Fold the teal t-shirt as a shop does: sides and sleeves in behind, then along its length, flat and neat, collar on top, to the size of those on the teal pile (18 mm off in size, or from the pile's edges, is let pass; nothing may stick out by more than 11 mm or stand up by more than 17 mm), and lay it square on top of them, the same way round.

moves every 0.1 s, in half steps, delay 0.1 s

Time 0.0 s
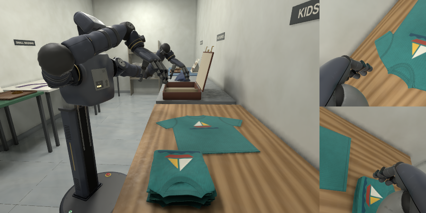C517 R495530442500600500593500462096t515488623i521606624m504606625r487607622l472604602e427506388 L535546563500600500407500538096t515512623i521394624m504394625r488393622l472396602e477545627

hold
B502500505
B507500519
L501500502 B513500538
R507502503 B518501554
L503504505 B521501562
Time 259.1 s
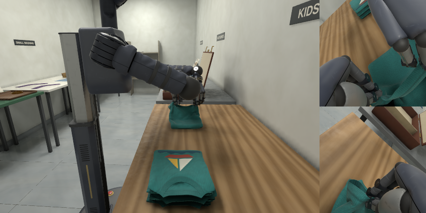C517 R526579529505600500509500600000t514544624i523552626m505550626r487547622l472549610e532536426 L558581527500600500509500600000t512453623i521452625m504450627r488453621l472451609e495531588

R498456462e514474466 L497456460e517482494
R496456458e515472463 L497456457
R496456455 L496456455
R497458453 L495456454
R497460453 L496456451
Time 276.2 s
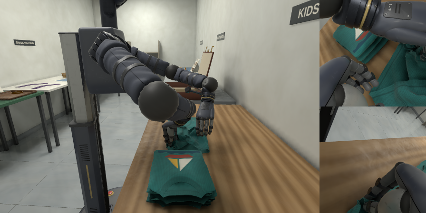C517 R512604441500600500449500586000t515539625i520552626m504554626r487548622l472549609e501529353 L549591443503600506539493592029t515475624i521431626m504431625r487431622l472429609e522532529

R494480501500504500500
R492478502500504500500
R488478503500504500500 L496500500502502499500
R486478504500504500500 L493502500503504498500
R484480505500506500500t506541478 L488504500505506497500
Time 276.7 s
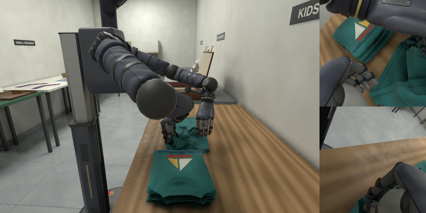C517 R510599442500600500452500587000t515539625i521552626m504554626r487548622l472549609e500527351 L549591443503600507540493591033t515477624i521430626m504429625r487429622l472426609e522532529

R481482504500506500500 L487504501507508496500
R480486503500506500500 L487506501507508496500
R481488504500506500500 L484506500507508496500
R484490505500506500500 L482506501507508496500
R486492504500504500500 L482506501509510495500
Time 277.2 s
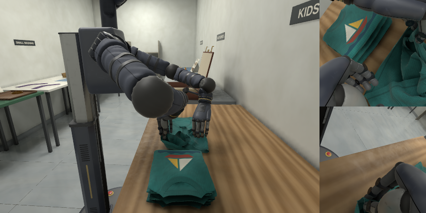C517 R505595443500600500456500590000t515539625i521552626m504554626r487548622l472549609e498525349 L545592443507599512546486588033t515477624i521430626m504429625r487429622l472426609e522532527

R489496502 L484506500510510497500
R496500500 L483504499508508498500
L484504500507508496500
L485506502507508496500
L489504502505506497500
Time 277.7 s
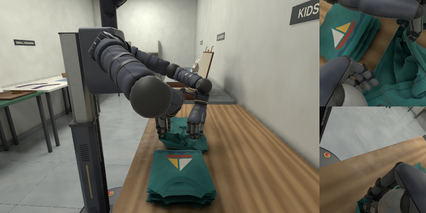C517 R503594443500600500458500591000t515539625i521552626m504554626r487548622l472549609e497525349 L541593443512598519552478583033t515477624i521430626m504429625r487429622l472426609e523531525

L491504501503504498500e504492495
hold
L497500499502502499500
hold
hold
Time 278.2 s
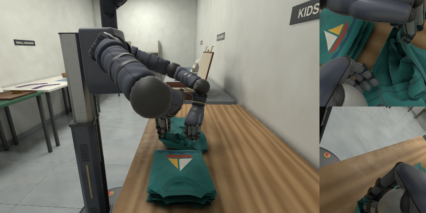C517 R503594443500600500458500591000t515539625i521552626m504554626r487548622l472549609e497525349 L539594444515597521554474580033t515477624i521430626m504429625r487429622l472426609e523529524

L498504501
L498510501
L499516498
L499518498
L496518498
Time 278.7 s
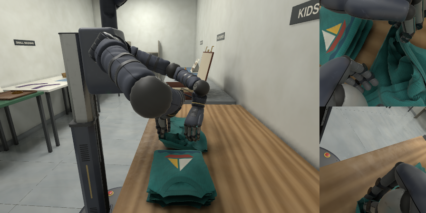C517 R503594443500600500458500591000t515539625i521552626m504554626r487548622l472549609e497525349 L539596444515596522555474580033t515477624i521430626m504429625r487429622l472426609e523530524

L497520499
L499520498
L499520498e491520496
L496518498e490524495
L497518499e489522497
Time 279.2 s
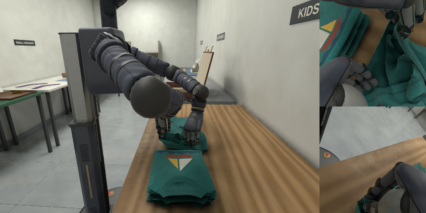C517 R503594443500600500458500591000t515539625i521552626m504554626r487548622l472549609e497525349 L539601443515597522555474580033t515477624i521430626m504429625r487429622l472426609e521534523

L499514498
L499512498
hold
hold
hold
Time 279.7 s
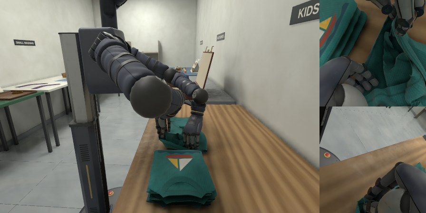C517 R503594443500600500458500591000t515539625i521552626m504554626r487548622l472549609e497525349 L538605443515597522555474580033t515477624i521430626m504429625r487429622l472426609e520537522

L501500502498500501500t500496500i500505500m500503500r500504500l500504500
L502500503t500494500i500507500m500505500r500505500l500505500
L503502505498500501500i500507500m500505500r500505500l501505500
L503502505498500501500t500495500i500507500m500505500r500505500l501505500
L503502505t500496500i500507499m500505500r500505500l500505500
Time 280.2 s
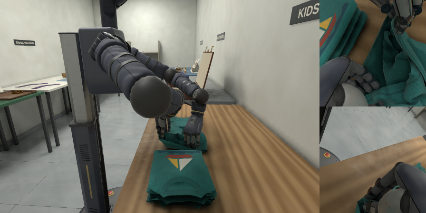C517 R503594443500600500458500591000t515539625i521552626m504554626r487548622l472549609e497525349 L539605443514597520555475580021t515472624i521437626m504434625r487434622l472432609e520537522

L503500505498500501500t500496500i500507499m500505500r500505500l500505500
L503500505t500496500i500506500m500505500r500505500l500505500
L502500503498500501500t500496500i500505500m500505500r500505500l500505500
L502500503t500495500i500505500m500505500r500505500l500505500
L502500503498500501500t500495500i500506500m500505500r500506500l500505500
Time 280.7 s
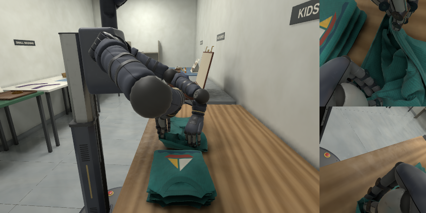C517 R503594443500600500458500591000t515539625i521552626m504554626r487548622l472549609e497525349 L539605444513597519555477580007t515466625i521446626m504442626r487442622l472440609e520538524

Lt500495500i500506499m500506500r500506500l500505500
Lt500494500i500506499m500506500r500506500l500505500
L500500500t500493500m500506500r500506500l500505500
Lt500492499m500506499l500505500
Lt502482493i498510496m501505497l500504500
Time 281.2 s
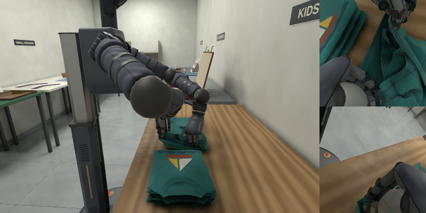C517 R503594443500600500458500591000t515539625i521552626m504554626r487548622l472549609e497525349 L540606445513597519555477580000t514463626i522449626m504449627r487451622l472448609e519538524

Lt504468485i497518492m501508495
Lt506458477i497524488m501511493
hold
hold
hold
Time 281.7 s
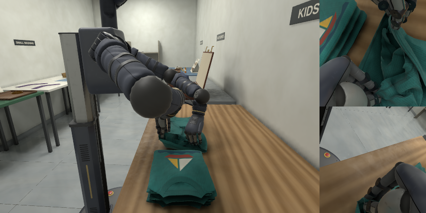C517 R503594443500600500458500591000t515539625i521552626m504554626r487548622l472549609e497525349 L540606445513597519555477580000t514459625i521449626m502451625r487453622l472451609e519538524

Li497524488
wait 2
L500494500498498501500
L503488501498496501500
L506482499497494502500
L506480499497494502500
L508480498497492502500
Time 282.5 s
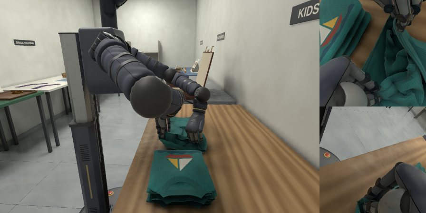C517 R503594443500600500458500591000t515539625i521552626m504554626r487548622l472549609e497525349 L540603444511598517553480582000t514458625i522449626m502451625r487453622l472451609e520538525

L508480498495492503500
L511480498493490504500
L512480497493488504500
L512484497493488504500
L513486499495488503500
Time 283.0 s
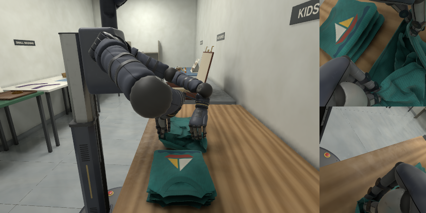C517 R503594443500600500458500591000t515539625i521552626m504554626r487548622l472549609e497525349 L543597443506599512545486588000t514458625i522449626m502451625r487453622l472451609e520537527

L512490500495490503500
L511492498495492503500
hold
hold
L500500500
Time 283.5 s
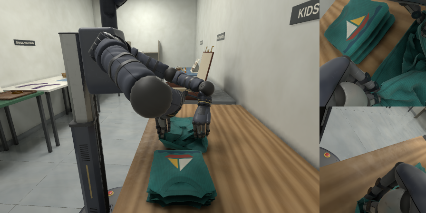C517 R503594443500600500458500591000t515539625i521552626m504554626r487547622l472549609e497525349 L545596443504599510540490591000t514458625i522449626m502451625r487453622l472451609e520537528

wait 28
R497496502 L504494500497496499500
R495492503 L512490500497492499500
R494488506500498500500 L517488501497488502500
R492486507500496500500 L519486500497488502500
R492486507500496500500 L522484501496486500500
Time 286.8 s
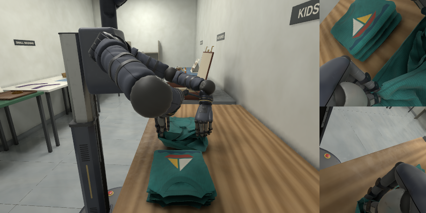C517 R502592444500600500457500590000t515539625i521552626m504554626r487547622l472549609e498525349 L548593443502600507533492594000t514458625i522449626m502451625r487453622l472451609e520536529

R490486506500496500500 L524484502494484501500
R488486507500494500500 L529484501494484501500
R487486510500494500500 L532484502494484501500
R489488509500494500500 L532486502494482501500
R489490509500494500500 L533488504494482501500
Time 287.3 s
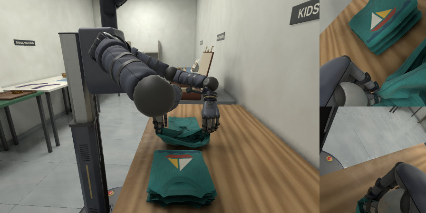C517 R499589446500600500453500588000t515539625i521552626m504554626r487547622l472549609e499525350 L555589443501600503520497598000t514458625i522449626m502451625r487453622l472451609e521536531

R487490510500494500500 L534488503496482500500e505490504
R486492508500492500500e514498508 L534490503497482499500e506488499
R486492508500492500500 L533492501499484498500e504490495
R487492510500492500500 L533494501500484500500e503492493
R487494510500492500500 L532494502500484500500
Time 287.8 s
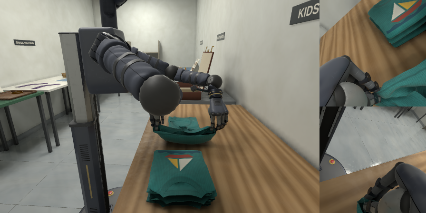C517 R496586448500600500447500585000t515539625i521552626m504554626r487547622l472549609e502525352 L564587443500600500504500600000t514458624i522449626m502451625r487453622l472451609e522534531

R489496509500492500500 L533494504500484500500
R491496508500492500500 L530494503499486498500
R490498506500494500500 L527496502499488498500e507484496
R490498506500496500500 L523496503500490500500e509480495
R491500505500496500500 L520498502500492500500e506484494
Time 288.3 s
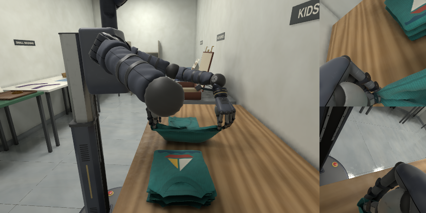C517 R493585450500600500442500581000t514539625i521552626m504554626r487547622l472549609e505527354 L572586444500600500491500600000t514458624i522449626m502451625r487453622l472451609e523531529

hold
L504500502
L501500502t506463479
hold
hold
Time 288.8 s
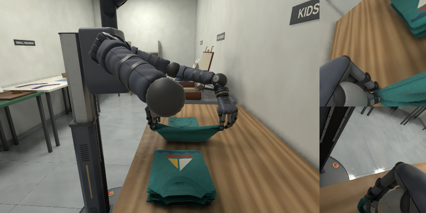C517 R493585451500600500440500580000t514539625i521552626m504554626r487547622l472549609e506527355 L574586444500600500489500599000t514458624i522449626m502451625r487453622l472451609e524529528

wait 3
R501500495500502500500 L497500495
R505500490500504500500 L492502491500502500500e504492495
R508502486500504500500 L489502486500504500500e505488492
R510504482500506500500 L489502486500506500500e504490491
R512504481500508500500 L488502484500506500500
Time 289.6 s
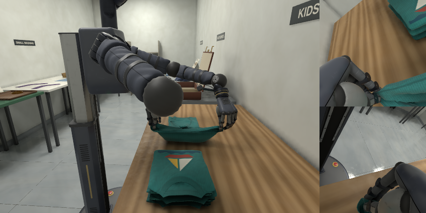C517 R494586448500600500442500582000t514539625i521552626m504554626r487547622l472549609e503526352 L573586442500600500491500600000t514458624i522449626m502451625r487453622l472451609e524527527

R514504480500508500500 L484504482500506500500
R515504479500508500500 L481504481500508500500
R515504479500510500500 L481506484500508500500
R516504481500510500500 L481504484500508500500
R519506481500510500500 L480504482500508500500
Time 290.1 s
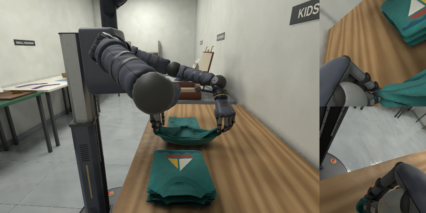C517 R497587443500600500449500586000t514539625i521552626m504554626r487547622l472549609e498523348 L569587438500600500497500600000t514458624i522449626m502451625r487453622l472451609e524528524

R519506481500512500500 L478504483500508500500
R519506481500512500500 L477506486500508500500
R516504483500510500500 L478506487500506500500
R517504485499510498500 L477506488500506500500
R516506488499510498500 L478506490500506500500
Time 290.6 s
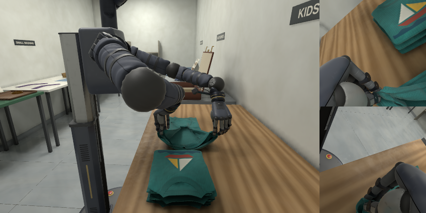C517 R502588438500600500458500591000t514539625i521552626m504554626r487548622l472549609e493520345 L563588434500600500504500600000t514458624i522449626m502451625r487453622l472451609e523529522

R514506489500508500500 L481504493500506500500
R513504490500506500500 L484504493500506500500
R510502494500504500500 L487504494
R505502497500504500500 L492502498500502500500
hold
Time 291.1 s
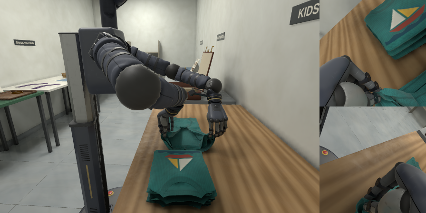C517 R506590436500600500464500593000t514539625i521552626m504554626r487548622l472549609e491519344 L558590431500600500509500600000t514458624i522449626m502451625r487453622l472451609e523531522

hold
hold
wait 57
R500500500502502499500 L493500497500502500500
R497502499503504498500 L487502494499504503500
R495502499505508497500 L481504493499506503500
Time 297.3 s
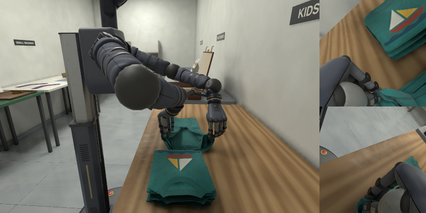C517 R506590436500600501465500594000t514539625i521552626m504554626r487548622l472549609e490519343 L558590431500600500510500600000t514458624i522449626m502451625r487453622l472451609e523531522

R493504500508510498500 L481504493499506503500
R493504500510510497500 L479504492501508502500e500498493
R495504499509510495500 L476506491502508503500e499498491
R495506499509510495500 L473508491500508504500e498504492
R496506500511512495500 L474512492500510504500
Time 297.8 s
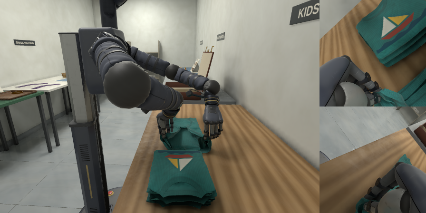C517 R505591436504600507473494596000t514539625i521552626m504554626r487548622l472549609e485517341 L552591429497600501516500599000t514458624i522449626m502451625r487453622l472451609e522531520

R494504501510510497500 L473514493500510504500
R495502499507510496500 L473514493500508504500
R495502499507508496500 L473516493500508504500
R496504500505506497500 L473518493500508504500
R498502501503504498500 L474522495501508506500
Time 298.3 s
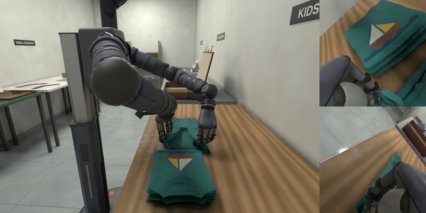C517 R504592436509599515482487598000t514539625i521552626m504554626r487548622l472549609e480515339 L545595427494600502524500597000t514458624i522449626m502451625r487453622l472451609e521534518

R500500500 L476522498501508506500
R500500500500500500500 L478520499502508503500
L478518499502506503500
L480516498500506504500
L483514499500506504500
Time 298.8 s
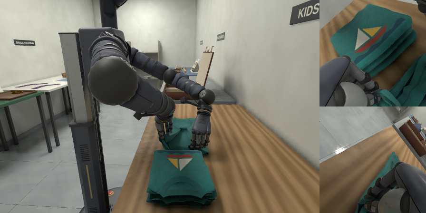C517 R503592436510598516483486598000t514541625i521551626m504554626r487548622l472549609e480514338 L538600426489599504531500595000t514458624i522449626m502451625r487453622l472451609e519538515

L487514501502506503500
L489512502501504502500
hold
hold
hold
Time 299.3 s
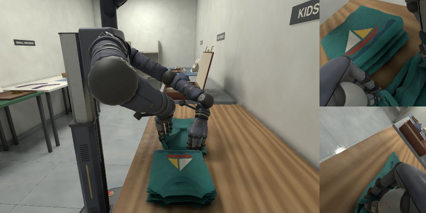C517 R504592436510598516483486598000t514541625i521551626m504554626r487548622l472549609e480514338 L535603426487599505535500594000t514458624i522449626m502451625r487453622l472451609e517540514

L500500500
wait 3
R498498501498498501500 L503492501
R498496504498494501500 L507486503499498498500
R497496507497492502500 L510482505499494498500
R497496507497492502500 L513480506499494498500
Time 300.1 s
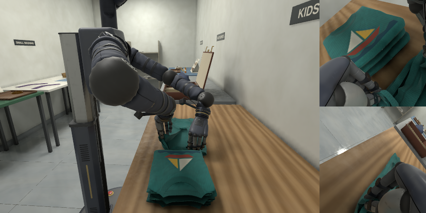C517 R503592436508599515480487597000t514541625i521551626m504554626r487548622l472549609e481515339 L536601427488599504533500595000t514458624i522449626m502451625r487453622l472451609e518539516

R495494508495492503500 L516476507498494497500e512482516
R494492509495490503500 L518474510500494496500
R495490510495490503500 L522472513500494496500
R494488513495490503500 L524472513498492497500
R493488516495488503500 L526472517498492497500
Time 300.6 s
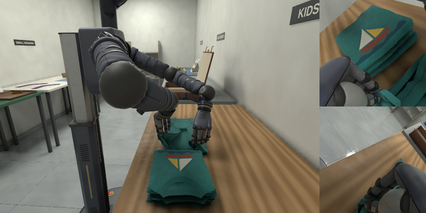C517 R502589439505599511472491596000t513541625i521551626m504554626r487548622l472549609e485517341 L541594429491600502527500596000t514458624i522449626m502451625r487453622l472451609e521534520

R490488518495486503500 L531472521500490496500
R488486519495484503500 L535468523500488496500
R489482521494482501500 L539466530500486496500
R488480526494482501500 L544466534500484496500
R485478530494482501500 L550466540499484494500
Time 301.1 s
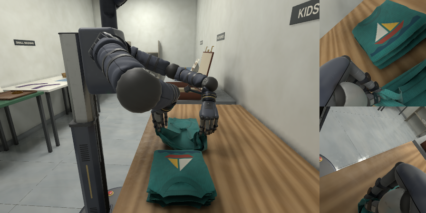C517 R499586443502600506459495591000t513542625i521551626m504554626r487548622l472549609e491520344 L550587435495600501517500599000t514458624i522449626m502451625r487453622l472451609e523531526

R486478532493480500500 L549468543499484494500e508476537
R485480530493480500500 L549472543500484496500e506476534
R487482529494482501500 L546480537500484496500t506463479
R488486526497484502500e544508539 L540486532500484496500
R489488525498484501500 L536490525501484497500
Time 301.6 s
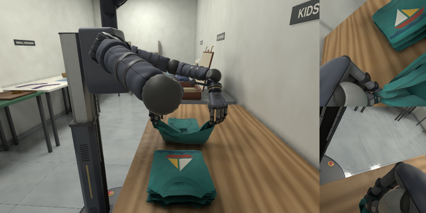C517 R495581451500600501444500583000t513542624i521551626m504554626r487548622l472549609e504525353 L563580446499600500502500600000t514457624i522449626m502451625r487453622l472451609e525525535

R490490522500486500500t507537479 L532494522500486500500
R491492520500486500500 L528496518500488500500
R493492519500488500500 L524496516500488500500
R493494519500490500500 L521496515500488500500
R494496518500490500500 L518498515500490500500
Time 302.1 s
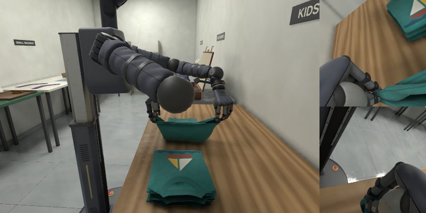C517 R493578456500600500434500575000t513542624i521551626m504554626r487548622l472549609e512527361 L571578451500600500490500599000t514457624i522449626m502451625r487453622l472451609e525524538

R495498515500490500500 L515500510500490500500
R496500512500492500500 L513500506499492498500
R495506508500494500500 L509506506501494497500
R499512505500496500500 L503512505
R499516505500496500500 L500518504500496500500
